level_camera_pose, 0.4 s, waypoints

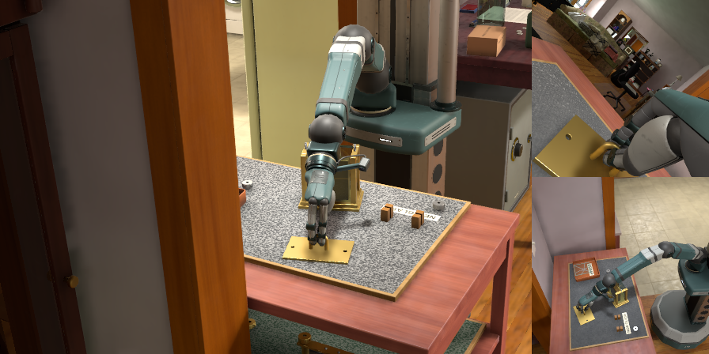R 61 853 1487, -9 94 -33, -23 -34 -91, 0, tips 15 39 125, 21 53 126, 4 51 126. Base. Camera 897, -2 43 90, 100 5 0
R515713622491594467477466409000t500500500i500500500m500500500 B500500500

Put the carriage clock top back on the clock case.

R515709622t501513495i499492496m501496497
